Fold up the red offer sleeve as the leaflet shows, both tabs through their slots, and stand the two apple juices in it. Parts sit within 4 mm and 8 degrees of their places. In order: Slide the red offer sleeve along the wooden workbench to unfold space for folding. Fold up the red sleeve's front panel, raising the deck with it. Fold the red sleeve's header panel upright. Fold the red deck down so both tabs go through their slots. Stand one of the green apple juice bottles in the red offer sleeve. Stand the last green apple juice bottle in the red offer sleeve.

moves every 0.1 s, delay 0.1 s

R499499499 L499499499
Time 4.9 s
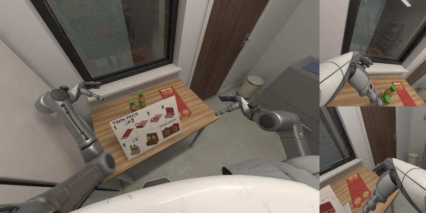C552 R579620348435567537547497588104t509490633i525612635m507613635r489613631e617620228 L411615371576554537543501410104t509510633i525388635m506387635r489387631e433634274 E488552

B500499500
B500495501
B501489501
B501483502
B501478502
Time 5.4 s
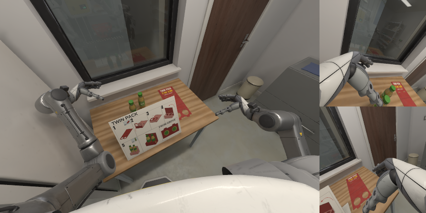C552 R580619348436567537547497588104t509490633i525612635m507613635r489613631e619620228 L411615371576554537543501410104t509510633i525388635m506387635r489387631e434634274 E488552

B501473503
B502468504
B502463505
B502458505
B503454505
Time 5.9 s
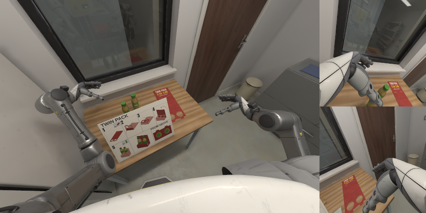C552 R580619348436567537547497588104t509490633i525612635m507613635r489613631e618620228 L411615371576554537543501410104t509510633i525388635m506387635r489387631e434634274 E488552

B503450505
B503446506
B503442507
B503440507
B503437507
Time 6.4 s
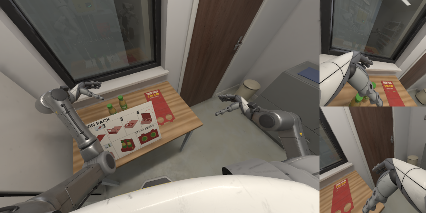C552 R580620348436567537547497588104t509490633i525612635m507613635r489613631e618620228 L411615371576554537543501410104t509510633i525388635m506387635r489387631e434634274 E488552

B504435507
B504433508
L500500499 B504431508
B504430508
R500499498 B504430508
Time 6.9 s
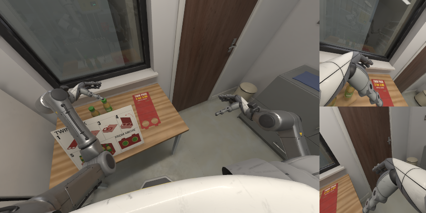C552 R579620348435567537547497588104t509490633i525612635m507613635r489613631e618620228 L411615371576554537543501410104t509510633i525388635m506387635r489387631e433634274 E488552

B504429508
B504430508
B504431508
B504432508
B504433508
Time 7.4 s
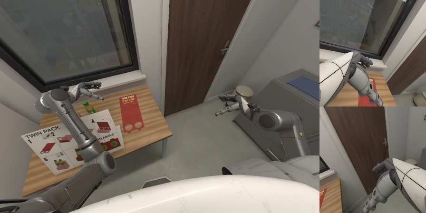C552 R579620348435567537547497588104t509490633i525612635m507613635r489613631e617620228 L410615371576554537543501410104t509510633i525388635m506387635r489387631e433634274 E488552

B504436507
B504438507
B503441507
B503444506
B503448506
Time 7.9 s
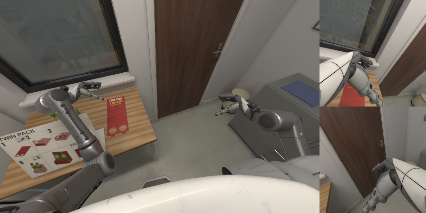C552 R579620348435567537547497588104t509490633i525612635m507613635r489613631e617620228 L410615371576554537543501410104t509510633i525388635m506387635r489387631e433634274 E488552

B503452505
B502456505
B502461504
B502465504
B502470504
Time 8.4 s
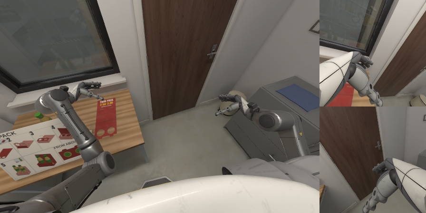C552 R579620348435567537547497588104t509490633i525612635m507613635r489613631e617620228 L410615371576554537543501410104t509510633i525388635m506387635r489387631e433634274 E488552

B501475503
B501481502
B501486502
B500491501
hold
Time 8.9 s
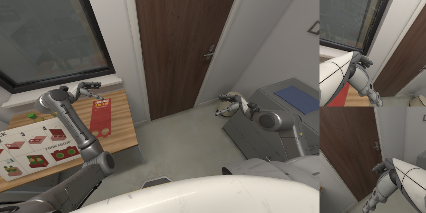C552 R579620348435567537547497588104t509490633i525612635m507613635r489613631e617620228 L410615371576554537543501410104t509510633i525388635m506387635r489387631e433634274 E488552

hold
hold
hold
hold
hold
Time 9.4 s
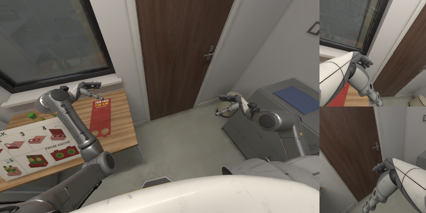C552 R579620348435567537547497588104t509490633i525612635m507613635r489613631e618620228 L411615371576554537543501410104t509510633i525388635m506387635r489387631e434634274 E488552

hold
hold
hold
E509499
E532498
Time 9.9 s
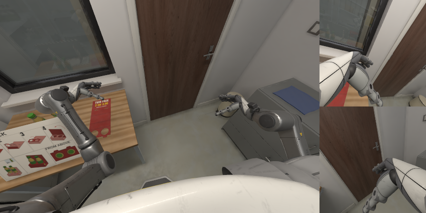C552 R580620347436567537547497588104t509490633i525612635m507613635r489613631e617620227 L411615372576554537543501410104t509510633i525388635m506387635r489387631e434634274 E488552

E565495
E599493
E626491
E639490
E638490
